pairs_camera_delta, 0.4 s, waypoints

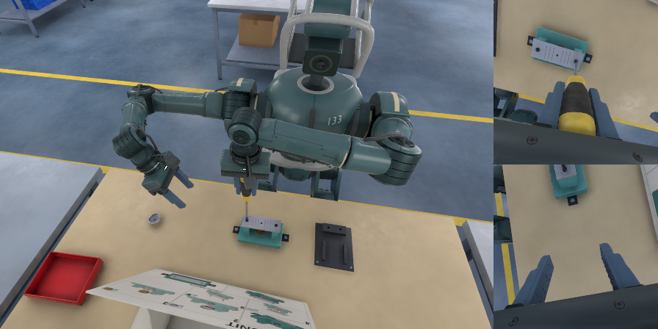R -175 83 795, 50 65 57, -18 72 -67, 60. L -1 64 721, 1 67 74, -99 -8 9, 29. Base. Camera 790, -1 -67 -74

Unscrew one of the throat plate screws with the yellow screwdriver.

R: position x=+1 y=+0 z=-1 | L: position x=+1 y=+1 z=+1 rotation rx=+0.7 ry=+31.1 rz=+34.4 grip=-29 | base forward=+1 left=+0 turn_left=+0.0
